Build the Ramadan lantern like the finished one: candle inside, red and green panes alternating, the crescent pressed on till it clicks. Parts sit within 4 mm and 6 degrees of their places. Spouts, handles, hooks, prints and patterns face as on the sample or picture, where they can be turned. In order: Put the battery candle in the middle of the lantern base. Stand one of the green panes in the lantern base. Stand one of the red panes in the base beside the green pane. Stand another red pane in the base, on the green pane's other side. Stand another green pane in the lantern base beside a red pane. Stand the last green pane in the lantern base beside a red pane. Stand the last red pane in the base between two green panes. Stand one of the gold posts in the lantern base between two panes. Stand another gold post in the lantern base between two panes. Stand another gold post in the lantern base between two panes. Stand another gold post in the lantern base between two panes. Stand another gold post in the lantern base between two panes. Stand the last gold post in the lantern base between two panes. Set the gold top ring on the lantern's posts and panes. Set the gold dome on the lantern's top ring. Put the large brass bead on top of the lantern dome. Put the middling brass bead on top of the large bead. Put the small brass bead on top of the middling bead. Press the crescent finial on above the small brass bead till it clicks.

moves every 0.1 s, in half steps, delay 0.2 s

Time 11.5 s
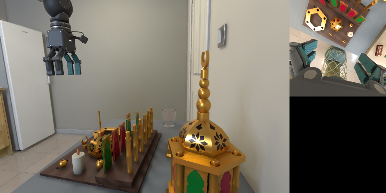C509 R427503388500600499497499400112e366385304

hold
B502500505
B506500519
R501500503 B512500536
R502502505 B517501550
R502502505 B520501560
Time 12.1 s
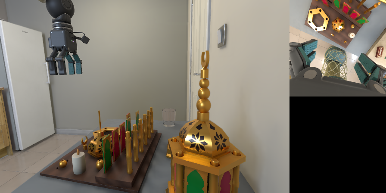C509 R428503395500600500503500400112e372385309

B521501563
B521501560
B518501553
B514501540
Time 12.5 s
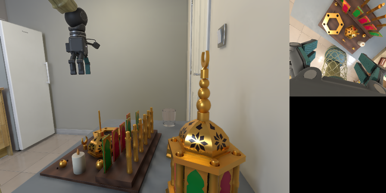C509 R429503423500600499521499402112e389385327

B508500523
hold
R498498493
hold
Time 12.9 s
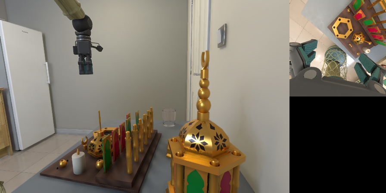C509 R428503434500600499529499404112e396385336

hold
R501500503
hold
hold
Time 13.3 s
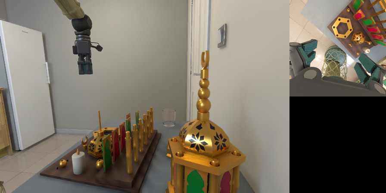C509 R428503434500600499529499404112e396385335

hold
hold
R503500484
R506504464
R512518443
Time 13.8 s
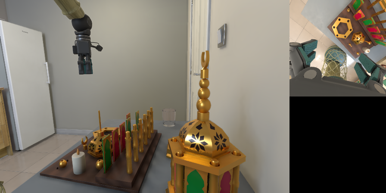C509 R428503433500600499529499404112e396385334

R515536427e511502451
R516548419e516506448
R516554417500500500460e515506452
R516556417500500500460e513506456
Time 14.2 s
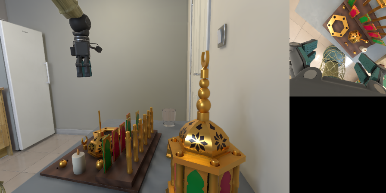C509 R431509420500600500529500404112e398385324

R516556419498500499460e514508460
R516556419498500499462e515510463
R516556419e513510462
R516556419e514512467
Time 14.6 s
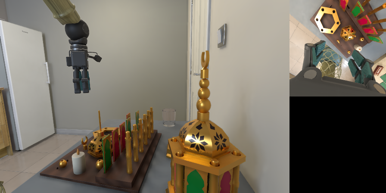C509 R434521401500600500529500404066e401387314

R515558421e515514469
R516562423e517514474
R516564425e522516480
R514566429e523518489
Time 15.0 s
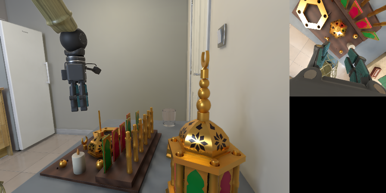C509 R438534383499600500529500404057e405390306

R512568436e526518498
R508564452e526518511
R507556468e524516521
R504542482
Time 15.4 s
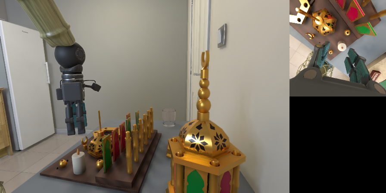C509 R440549369499600500529500404057e411395305

R500528494
R501512498
hold
hold
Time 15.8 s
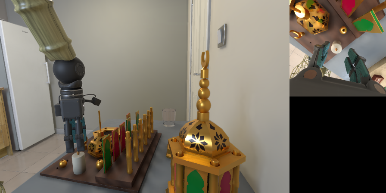C509 R441558365499600500529500404057e415397309

hold
R498508506
R495516509500498500500
R495526507
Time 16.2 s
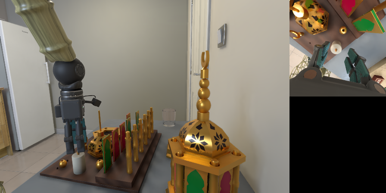C509 R441558365500600500529500404057e415397310

R499532502
R500538500
R500540500e522520533
R500534500e520518528
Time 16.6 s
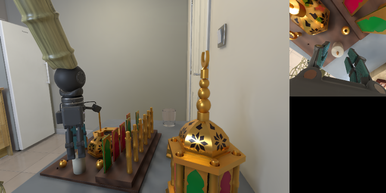C509 R441565366499600500530500405056e418400317

R500526500e513514524
R500512500
R499502502
hold
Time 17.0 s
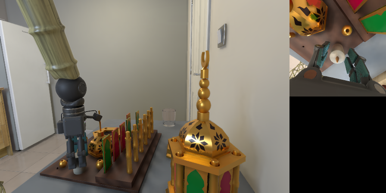C509 R441571366499600499530500404057e422403322

R500500500500500500479
hold
hold
hold
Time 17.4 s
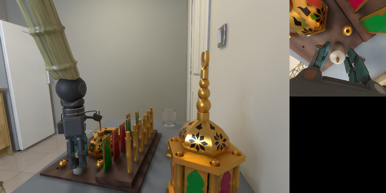C509 R441571366499600500530500404039e422403322

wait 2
R497478501
R500454500
R502426501
R504408501e458468415
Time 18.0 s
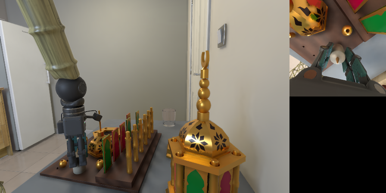C509 R441568366499600499530500405038e419401318

R515398505e458472409
R528398510e460480420
R543406515e473492438
R559414519
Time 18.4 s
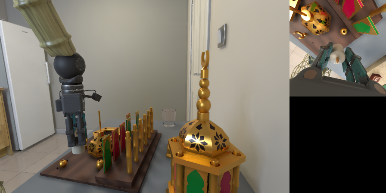C509 R443548367500600500530500404038e409394300

R577430523
R590446527e523518495
R598464530e537528509
R601478531e543530522
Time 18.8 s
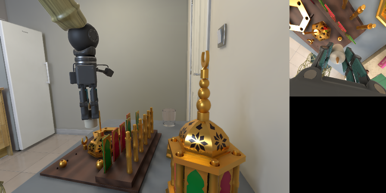C509 R458530371500600499530500405038e410396294

R603488532e549534530
R603492532e549538534
R603496532e549540536
R603496532e547542540
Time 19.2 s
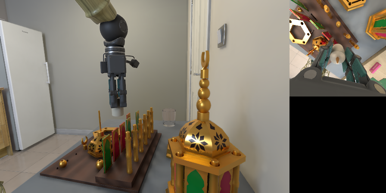C509 R480525378499600499530500404038e420403299

R603494532e547542542
R603496532e546546544
R603502532e547552548
R603510532e548558551
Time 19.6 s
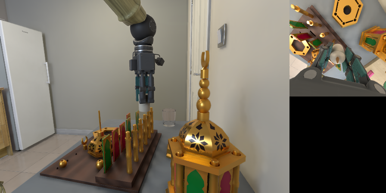C509 R503524384498600499529500404038e431413308

R599526531e549566553
R594542529e549572555
R580564526e545578552
R565582521e542578544
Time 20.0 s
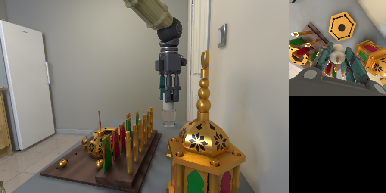C509 R525528391498600499529500404038e442428320

R546596514e537574534
R530598511e527564524
R515592505
R506576502
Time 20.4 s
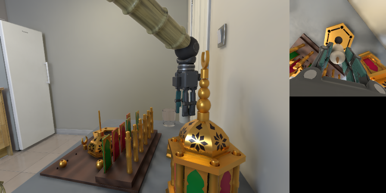C509 R538546395498600499529500404038e450445328

R499554502
R497536501
R498518499
hold
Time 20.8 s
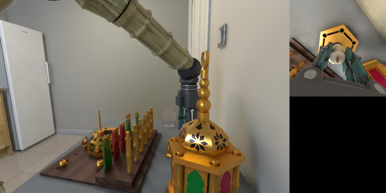C509 R539561395499600499529500404038e453452331

hold
hold
R498506499
R496514499
R496520499
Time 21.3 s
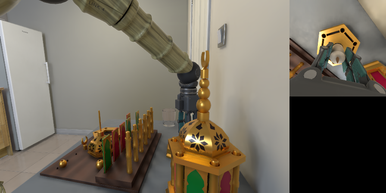C509 R539562395499600499529500404038e453452331

R498522499
R499524502
R499524502
R500514500
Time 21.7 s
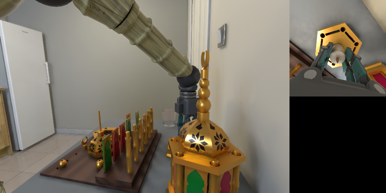C509 R539567395499600499529500404038e454454331

R500504500
hold
hold
R500500500500500500511
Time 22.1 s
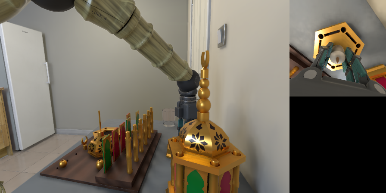C509 R539570395499600499529500404038e454456332

hold
hold
hold
hold
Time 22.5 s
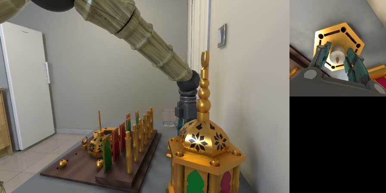C509 R539570395499600499529500404049e454456332

hold
R499480502e498492493
R497458501e493478489
R494432500500494500500e488462487
R489416502500486500500e483452483
R472410507500482500500e476440479
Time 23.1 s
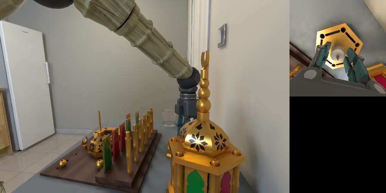C509 R539564395499600499530500405049e453451330

R454418511500480500500e473436476
R445436511500476500500
R444454510499472502473
R445472511499470502500
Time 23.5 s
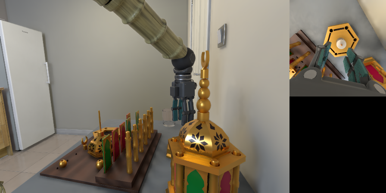C509 R531545397500600500543500410049e447437324

R449480512500468500500
R443482512500466500500
R436484514499466502500e485476478
R427486515499468502500e485476478
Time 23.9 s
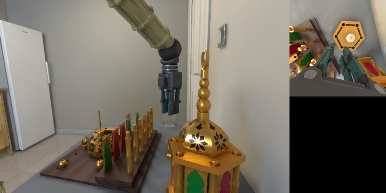C509 R519539399500600500563500423022e443430320

R423490515499468502500e484474480
R427494515500466500500e485478482
R433496515500466500500e488484485
R443500512499468502500e494490487
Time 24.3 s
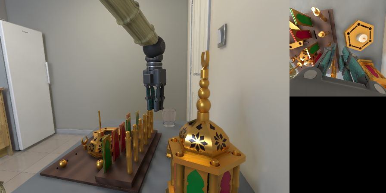C509 R503536402500600499581499441022e439424315

R447502511499468502500e496494488
R445508512499472502500e495494490
R440514513499478502500e495494496
R445522512500484500500
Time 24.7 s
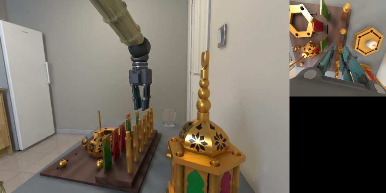C509 R491537405500600499593499463022e438422313

R452532511500490500500
R470532507499494502500
R489526502502494501500
R496516499
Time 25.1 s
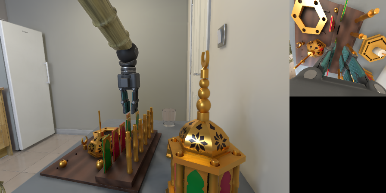C509 R479542407500600499596499474022e437421315

R498504499500500500500
hold
R499500502
hold
